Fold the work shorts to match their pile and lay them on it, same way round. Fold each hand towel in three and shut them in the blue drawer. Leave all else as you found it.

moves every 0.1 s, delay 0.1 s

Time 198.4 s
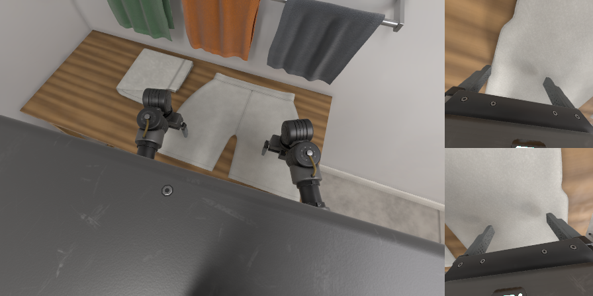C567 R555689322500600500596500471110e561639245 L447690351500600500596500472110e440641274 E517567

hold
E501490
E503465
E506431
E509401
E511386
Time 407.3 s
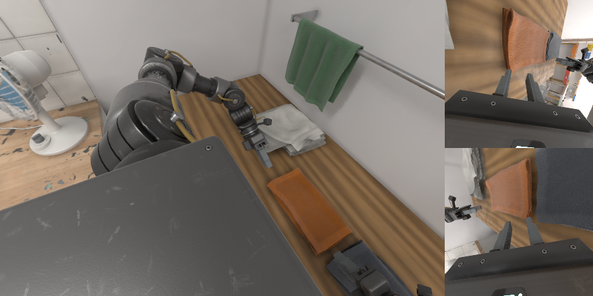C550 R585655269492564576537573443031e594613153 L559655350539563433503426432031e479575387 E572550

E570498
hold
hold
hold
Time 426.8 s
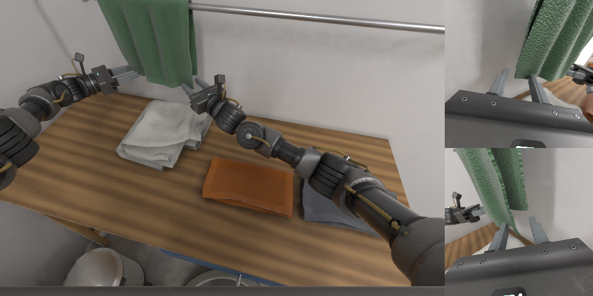C552 R470602402438500579579501562044e567608313 L422601419583500556556499417044e388578315 E500552

hold
L499500499
hold
hold
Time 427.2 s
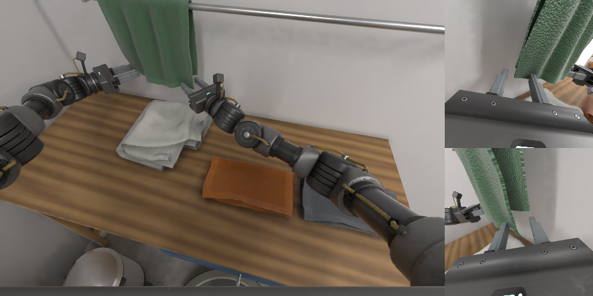C552 R471602402438500579579500562044e567608313 L422601420583501556556500417044e389579316 E500552

hold
hold
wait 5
L501500498500500500510
L502500495501501500519
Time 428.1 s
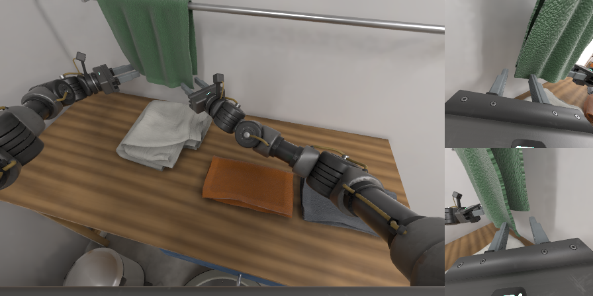C552 R471603402438500579579500562044e567608313 L422601420583501556556499417044e388579315 E500552

L502500494
L503499493500502499527
L503499493500502499500
L503499494500502500500
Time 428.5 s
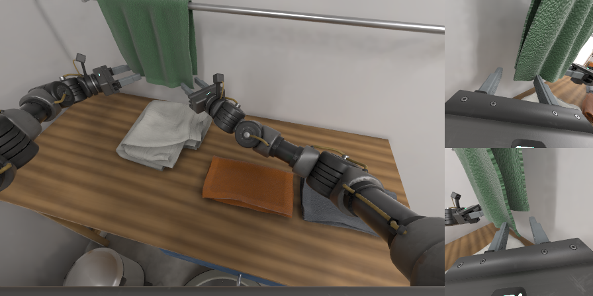C552 R471602402438500579579500562044e567608313 L423601417584500554554499416072e386580313 E500552

L502500496
hold
hold
hold
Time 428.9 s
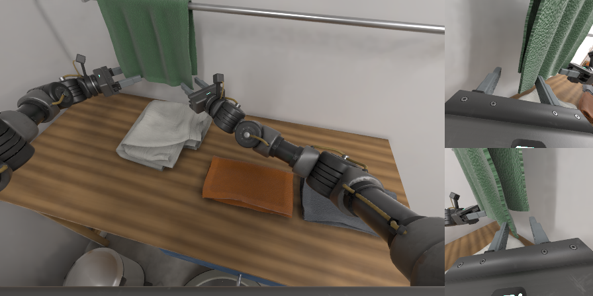C552 R471602402438500579579500562044e567608313 L423601416585500553553500415072e384580313 E500552

hold
hold
hold
hold
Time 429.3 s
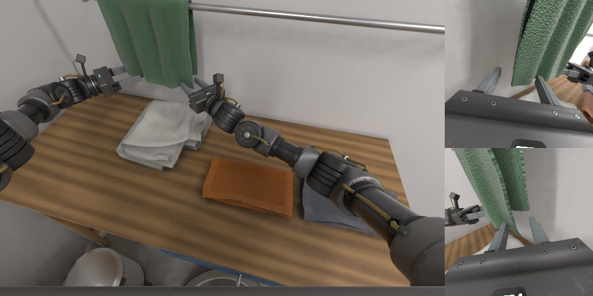C552 R471602402438500579579500562044e567608313 L423601416585500553553500415072e384580313 E500552

hold
hold
hold
hold
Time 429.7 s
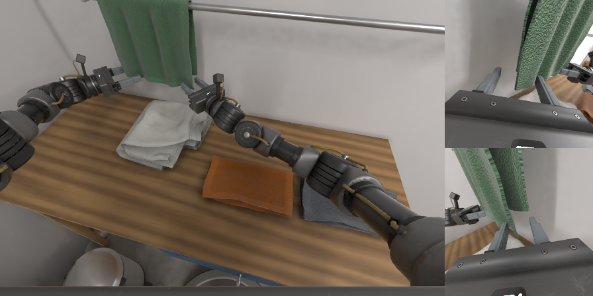C552 R471603402438500579579500562044e567608313 L423601416585500553553500415072e384580313 E500552

hold
hold
hold
hold
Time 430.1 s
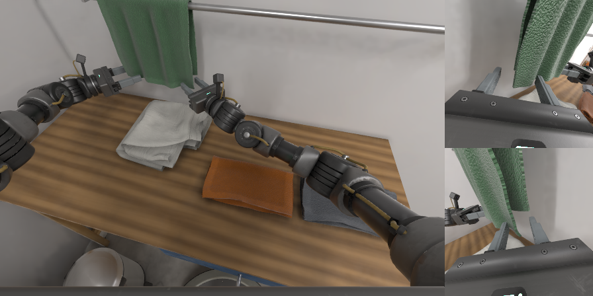C552 R471602402438500579579500562044e567608313 L423601416585500553553500415072e384580313 E500552

hold
hold
hold
L498500499500500500491
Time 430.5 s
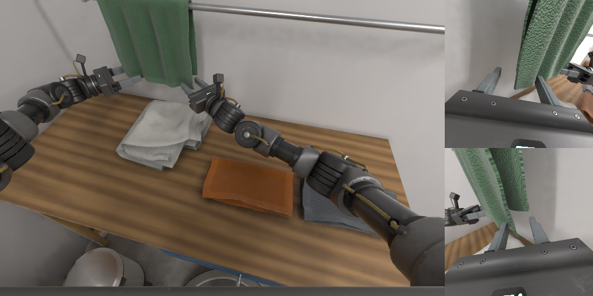C552 R471602402438500579579500562044e567608313 L423601416585500553553500415072e384580313 E500552

L496500498500500500482
L495500497
L496499497
L497499498
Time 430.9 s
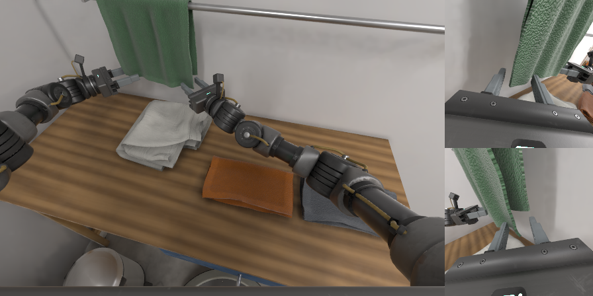C552 R471603402438500579579500562044e567608313 L422601415585500553553500415054e383580312 E500552

hold
hold
L500500499500500500491
hold
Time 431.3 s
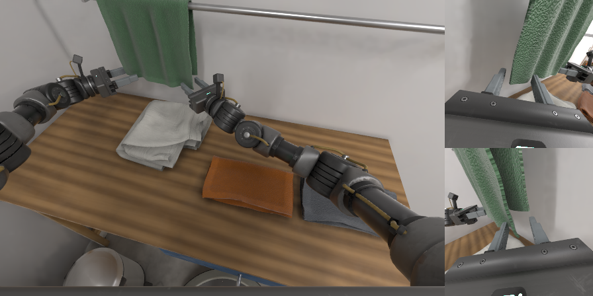C552 R471603402438500579579500562044e567608313 L421601415585500553553500415054e383580311 E500552

hold
hold
R501500500500500500492 L501500500500500500491
hold
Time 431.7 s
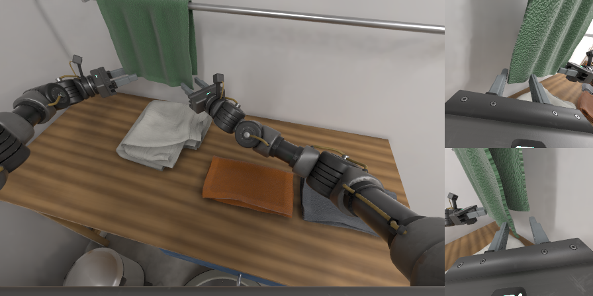C552 R471602402438500579579500562044e567608313 L421601415585500553553500415038e383580311 E500552

hold
hold
R500499500500500500491 L500500500500500500490
hold
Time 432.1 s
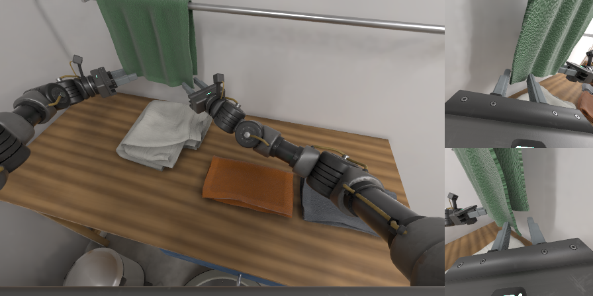C552 R471603402438500579579500562029e567608313 L421601415585500553553500415029e383580311 E500552

hold
R500500499
R500500499500500500491 L500499500500500500490
L500499500500500500490
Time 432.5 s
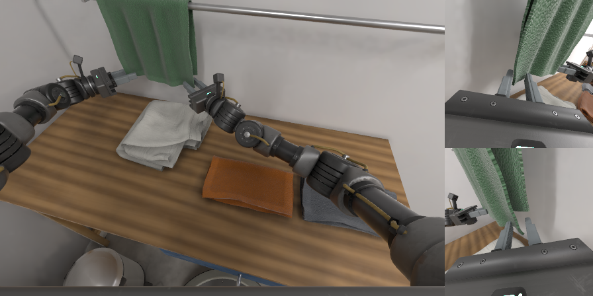C552 R471602402438500579579500562020e567608313 L421601415585500553553500415019e383580311 E500552

hold
hold
R500500500500500500491 L500500500500500500492
R500500500500500500491 L500500500500500500492
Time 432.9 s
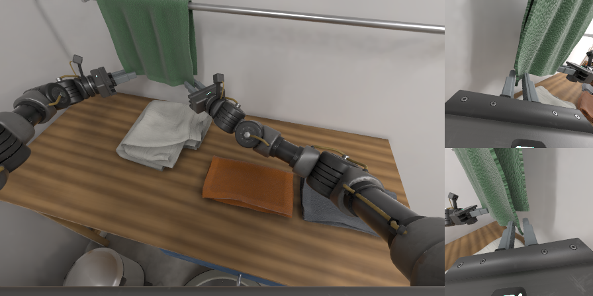C552 R471602402438500579579500562011e567608313 L421601415585500553553500415016e383580312 E500552

R500499500500500500495 L500500500500500500492
L500500499500500500495
hold
hold
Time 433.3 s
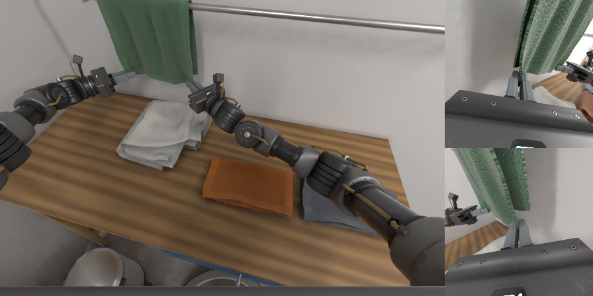C552 R471602402438500579579500562003e567608313 L421601415585500553553500415003e383580311 E500552

hold
hold
hold
hold
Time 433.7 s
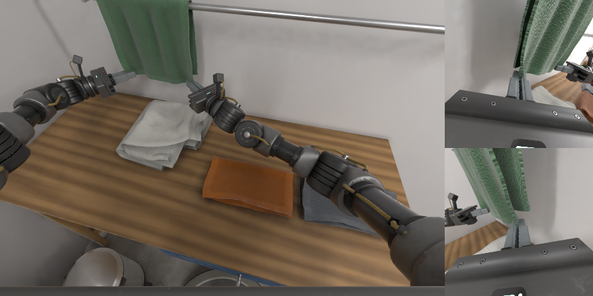C552 R471602402438500579579500562003e567608313 L421601415585500553553500415003e383580311 E500552

hold
hold
hold
hold
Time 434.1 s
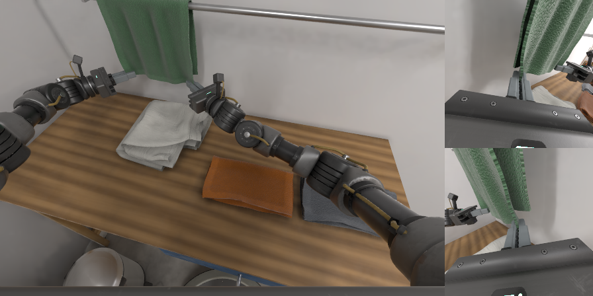C552 R471602402438500579579500562003e567608313 L421601415585500553553500415003e383580311 E500552

hold
R498495491 L498494492
R497488482 L495488483
R495478470500499500500e510501498 L491479470501499500500
R493471462e510500499 L490473462501499500500e453495457
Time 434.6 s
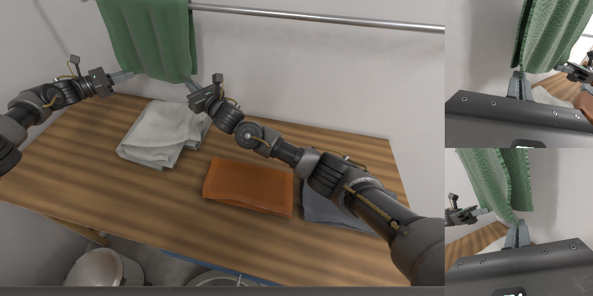C552 R470599398438500579579501562003e569608312 L420598410584500554554499416003e373580303 E500552

R492467459501498500500 L490469459
R492466461 L491467461500499500500
R494465467500498500500 L492465466
R495464470 L493465470500499500500
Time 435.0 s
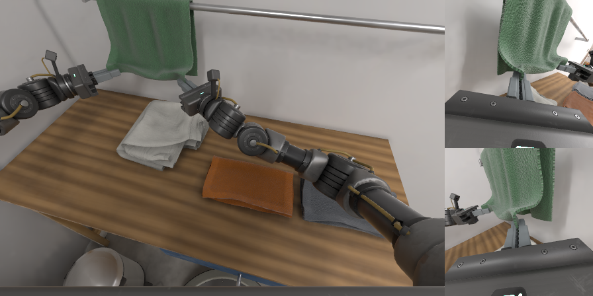C552 R467586382437500578578500563003e571608313 L416586395583500556556500417003e358576287 E500552

R496462473e498488509 L494463473
R496460475501499500500 L496461475
R496458477501498500500 L497458476501499500500
R496457478500498500500 L497458478
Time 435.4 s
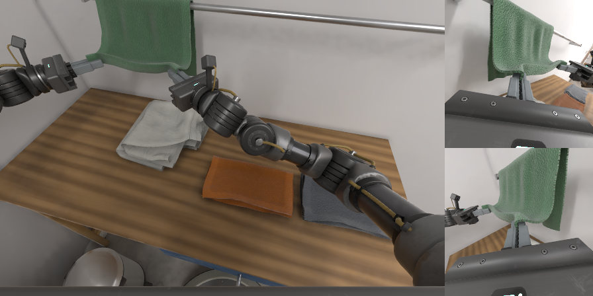C552 R465571372436500576576500564003e570603317 L414571385582500557557500418003e350569277 E500552

R497455478 L497455479500499500500
R497453479500499500500e488476514 L497453479500499500500
R498452480500499500500e484475514 L498452480
R498452481500498500500e475477511 L499452481500499500500
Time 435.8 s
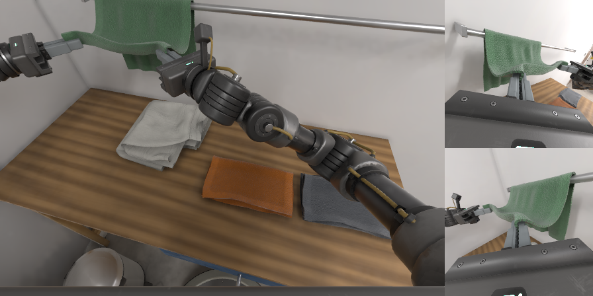C552 R464553363434500575575500566003e564594322 L413553376581500558558500419003e346562270 E500552

R499452483e463478508 L500452484500499500500
R499453486e460466510 L499452486
R500453488500499499500e459454513 L500452488500499500500
R501454491e471436516 L500451489
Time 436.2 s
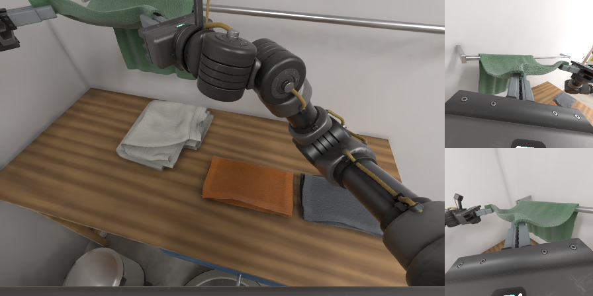C552 R464533356433499574574500567003e550581326 L412534370581500559559500419003e345555268 E500552

R502454494499499499500e491423517 L502451492500498500500
R502453496499499499500e513412514 L503450495
R504453498499498499500e526414510 L505451497500498500500
R505452498499498500500e529419501 L505451498
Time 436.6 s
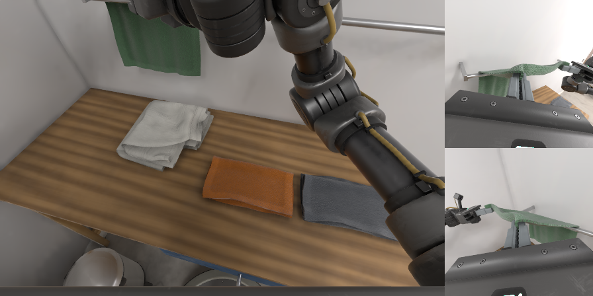C552 R464515354432500573573499568003e552550331 L413515367580500560560500420003e347549272 E500552

R506452498498498500500e530427494 L506451498499498500500e509475518
R506452498499498500500e530433489 L505451498499498500500
R507450497499498500500e530435484 L506449497499498500500
R508450497499498500500e521447483 L507451498499498500500
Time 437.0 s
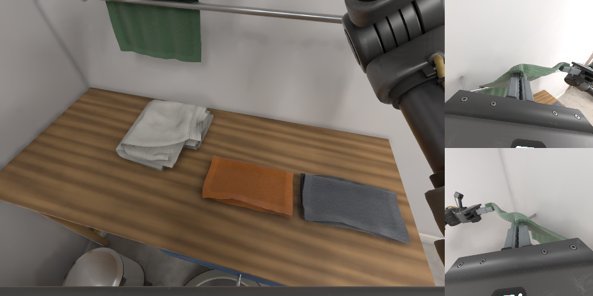C552 R466495353431501572572501569003e564521327 L415495366579501562562499422003e351538279 E500552

R509449497499498500500e511459484 L509450498499497500500
R508451498499498500500e504469486 L508452499
R507459499499498501500e502475487 L507459499499498500500
R505468499 L505468499
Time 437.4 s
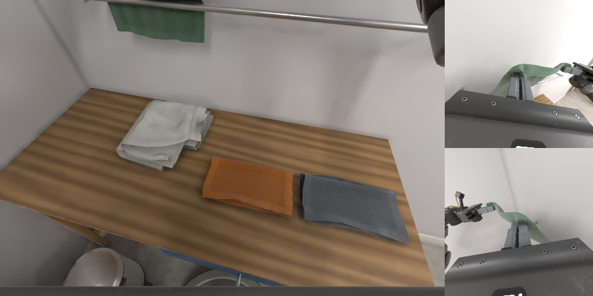C552 R469476353429502570570502571003e566507321 L418476365577502564564498423003e357524285 E500552

R503481499 L503481499
L501491500500499500500
hold
hold
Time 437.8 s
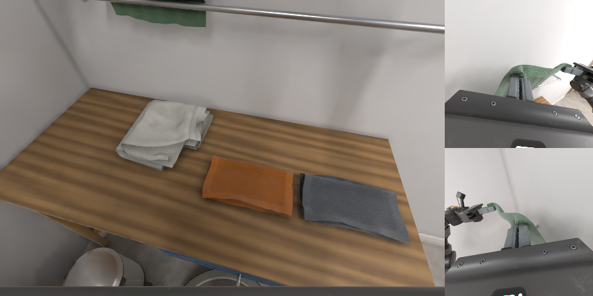C552 R470469352428502570570503572003e566504320 L419468365576502565565498424003e360519286 E500552

hold
R501499499
R501495499e500495500 L501495499e500495500
R501487499e500487501 L501487499e500487500
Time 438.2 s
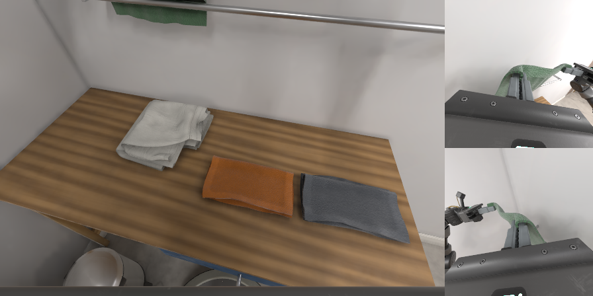C552 R470469352428502570570503572003e566503319 L419468365576502565565498424003e360519286 E500552

R500479500e500479500 L500479499e500478500
R500473499e499475499 L500473499e502473500
R500473499e499475498 L500473499e502474501
R501474499e499476499 L501474500e502474501
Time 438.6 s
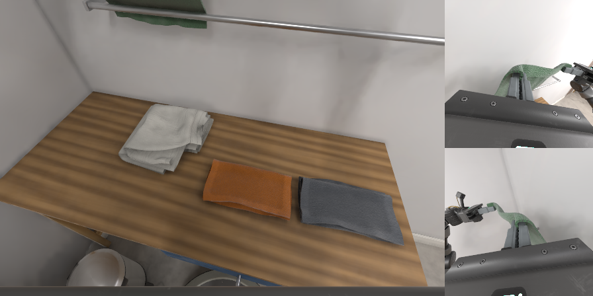C552 R470467352428502570570503572003e566502319 L419467365576502565565498424003e360517286 E500552

R501479500e500479501 L500479500e500478500
R500479500e500479501 L500478500e500478500
R500478500e500478500 L500478500e500478500
R500478500e500478500 L500478500e500478500
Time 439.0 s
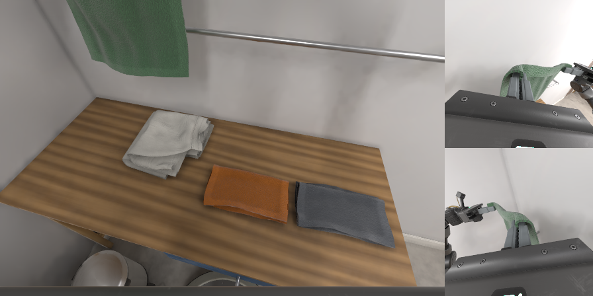C552 R470467352428502570570503572003e566502319 L419467365576502565565498424003e360517286 E500552

R501480499e501480501 L500481499e499480499
R501486499e501484503 L500486499e496485499
hold
hold
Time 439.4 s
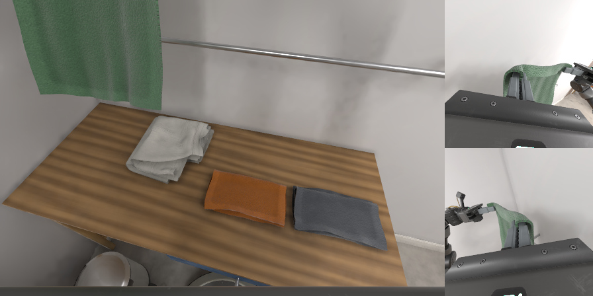C552 R470469352428502570570503572003e566504320 L419469365576502565565498424003e359519286 E500552

hold
hold
hold
hold
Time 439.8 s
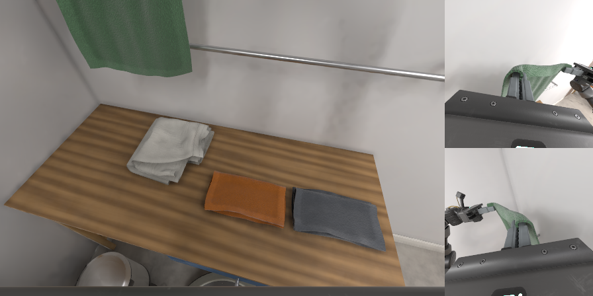C552 R470469352428502570570503572003e566504320 L419469365576502565565498424003e360520286 E500552

hold
hold
hold
hold
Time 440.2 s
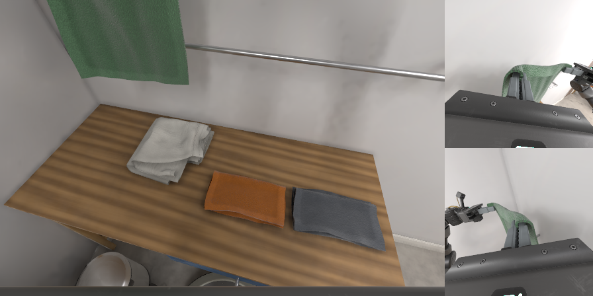C552 R470469352428502570570503572003e566504320 L419469365576502565565498424003e359520286 E500552

hold
hold
hold
hold
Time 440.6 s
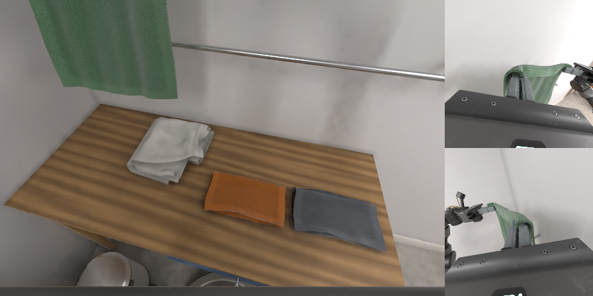C552 R470469352428502570570503572003e566504320 L419469365576502565565498424003e359520286 E500552

hold
hold
hold
hold
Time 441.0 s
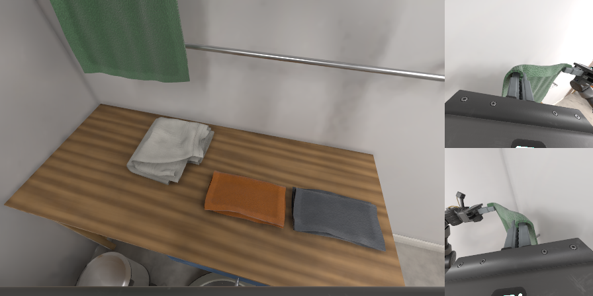C552 R470469352428502570570503572003e566504320 L419469365576502565565498424003e360520286 E500552

hold
hold
hold
hold
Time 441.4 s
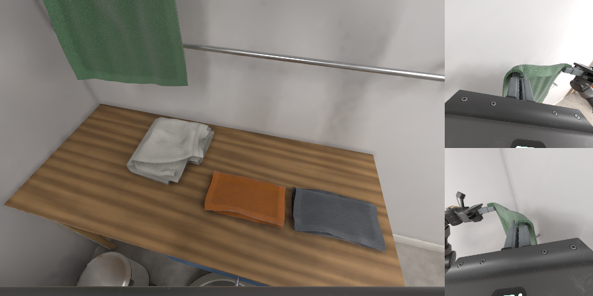C552 R470469352428502570570503572003e566504320 L419469365576502565565498424003e359520286 E500552

hold
hold
hold
hold
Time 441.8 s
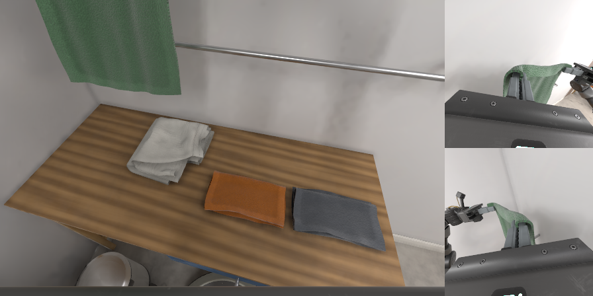C552 R470469352428502570570503572003e566504320 L419469365576502565565498424003e359520286 E500552

hold
hold
hold
hold
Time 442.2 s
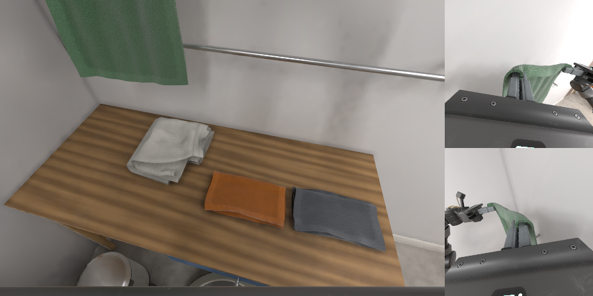C552 R470469352428502570570503572003e566504320 L419469365576502565565498424003e359520286 E500552

hold
hold
hold
hold
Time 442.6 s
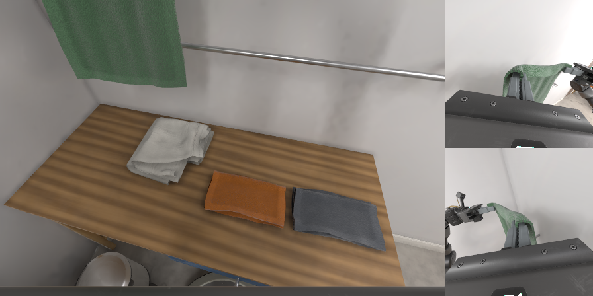C552 R470469352428502570570503572003e566504320 L419469365576502565565498424003e359520286 E500552

hold
hold
hold
hold
